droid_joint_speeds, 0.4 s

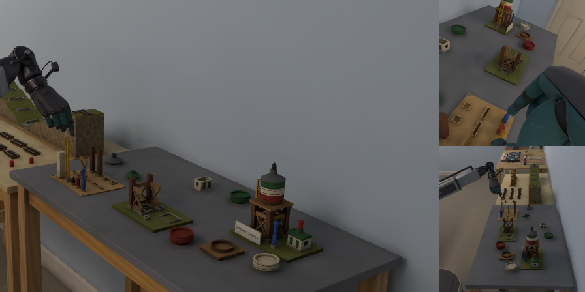R joints -21 108 150 -43 -104 110, 684 94 161, 34 -3 -94, -9 -100 0, 17, tips 15 22 122, 15 72 123, 6 37 87, -8 31 78, -18 32 70. Torso joints 512. Base. Camera -336 -1490 678, 69 67 -28, 70 -71 5

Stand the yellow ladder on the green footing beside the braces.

[-0.02, -0.01, 0.004, 0.00, -0.01, 0.07, 0.81, 0.000, 0.000, 0.000, 0.000, 0.000, 0.000, 0.000, 0.000, 0.000, 0.000, 0.000, 0.000, 0.000, 0.000, 0.000, 0.000, 0.000, 0.000, 0.000]
